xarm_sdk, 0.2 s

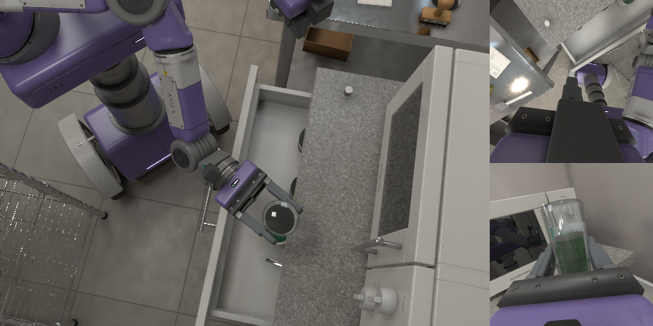R 629 99 260, 95 25 17, 27 -96 -11, 60. L 378 295 371, 0 0 -100, 0 -100 0, 0. Camera 675 -11 1040, -22 14 -97, 56 83 0
right.set_servo_cartesian([629.2, 98.9, 259.9, -32.6, -78.5, -131.9])
right.set_gripper_position(540)
left.set_servo_cartesian([378.0, 295.5, 371.0, 180.0, 0.1, 0.0])
left.set_gripper_position(0)

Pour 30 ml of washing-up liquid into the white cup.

right.set_servo_cartesian([627.4, 102.1, 249.5, -23.5, -79.3, -140.8])
right.set_gripper_position(452)
left.set_servo_cartesian([377.4, 295.2, 371.2, 180.0, 0.0, 0.0])
